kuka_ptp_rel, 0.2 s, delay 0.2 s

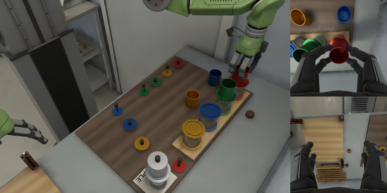R joints 22 -41 66 91 115 154 2, 344 -304 214, 0 0 -100, 0 100 0, 126, tips 18 -74 147, 18 74 147, -18 74 147, -18 -74 147. L joints 23 30 16 52 139 121 22, 577 410 151, 0 0 -100, 6 100 0, 32, tips 19 25 146, 18 -24 146, -18 -23 146, -18 24 146. Torso joints 848. Base. Camera 786 -260 702, -50 46 -73, 72 70 -5

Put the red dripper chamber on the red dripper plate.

L: PTP_REL {A1 -0.01, A2 0.15, A3 -0.14, A4 -0.16, A5 0.12, A6 -0.21, A7 0.13}
L: GRIP(35.1)
L: SET_thumb({thumb_x 0.2, thumb_y 8.2, thumb_z 2.0})
L: SET_index({index_x 0.0, index_y -11.2, index_z 2.7})
L: SET_middle({middle_x 0.0, middle_y -10.7, middle_z 2.7})
L: SET_ring({ring_x 0.0, ring_y 11.7, ring_z 3.1})
